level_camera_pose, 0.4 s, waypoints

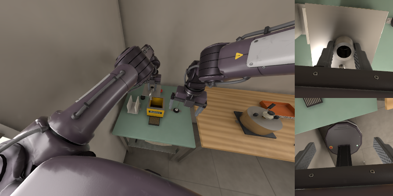R 171 387 268, 0 100 0, 94 0 -34, 110. L 35 507 542, 0 100 0, 99 0 -16, 35. Base. Camera 765, 0 75 66, 100 0 0
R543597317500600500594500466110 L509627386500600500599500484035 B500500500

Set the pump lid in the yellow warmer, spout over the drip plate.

L519640380500600500599500484000
